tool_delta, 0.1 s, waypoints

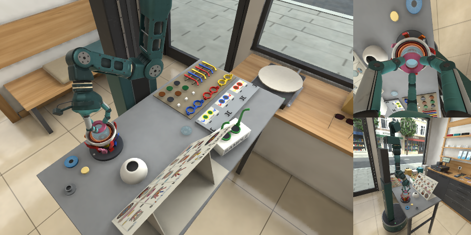R -294 603 493, 0 100 0, -7 0 100, 40, tips 0 -26 152, 24 14 152, -26 15 153. Base. Camera 759, 1 75 66, 100 -1 0

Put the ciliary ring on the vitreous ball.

R500500508500500500485t500509497i488493495m512493496 B500500500
